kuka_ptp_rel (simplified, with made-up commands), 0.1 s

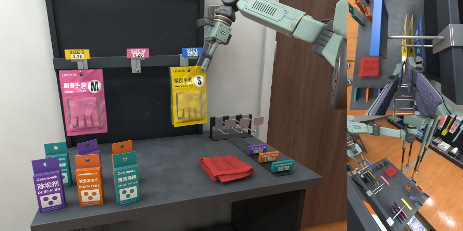R joints 55 96 -65 79 111 -100 133, 785 -60 1005, 8 41 -91, 98 -19 0, 8. Torso joints 602. Base. Camera 48 404 1056, 88 -41 -26, -43 -90 -2

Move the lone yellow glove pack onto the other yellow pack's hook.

PTP_REL {A1 0.30, A2 0.17, A3 0.42, A4 0.14, A5 0.00, A6 -0.03, A7 -0.21}
GRIP(16.9)
